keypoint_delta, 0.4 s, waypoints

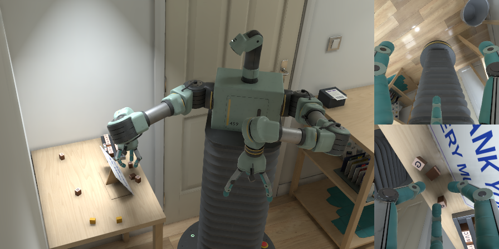R -212 1289 1581, 7 100 -7, -84 10 54, 44, tips 0 -30 147, 26 15 147, -26 15 147. L 243 1003 1119, 0 100 0, -93 0 -38, 142, tips 0 82 147, 71 -41 147, -71 -41 147. Base. Camera 1361, 2 56 83, 100 -4 0

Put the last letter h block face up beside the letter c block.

R517503494425501469525499518t500500500i500500500m500500500 L501500499 B500500500
